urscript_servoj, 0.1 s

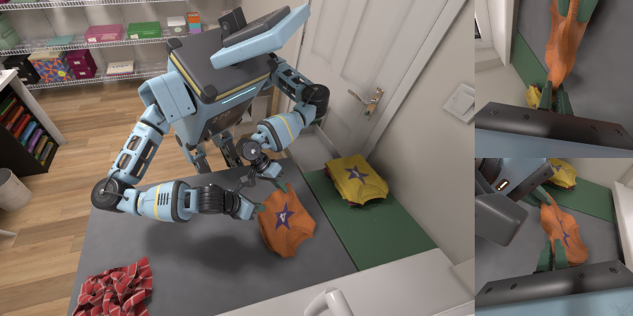R joints 62 61 -39 119 -89 53 -56, 483 -188 896, 29 73 -62, 93 -8 35, 7. L joints 119 -10 -103 92 56 -104 15, 486 -71 893, 62 30 -73, -77 5 -64, 9. Torso joints 386. Base. Camera 719 -510 1553, -51 46 -73, 67 74 0
servoj([1.0840, 1.0628, -0.6774, 2.0815, -1.5555, 0.9304, -0.9694]) # right
rq_move(240) # right
servoj([2.0779, -0.1738, -1.7982, 1.6109, 0.9776, -1.8185, 0.2629]) # left
rq_move(235) # left
set_torso([0.386])
set_base([0.000, 0.000, 0.0000])

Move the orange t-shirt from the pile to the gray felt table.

servoj([1.0229, 1.0954, -0.6817, 2.1286, -1.5861, 0.8730, -0.9677]) # right
rq_move(242) # right
servoj([2.0764, -0.1921, -1.8424, 1.6483, 0.9920, -1.8201, 0.3435]) # left
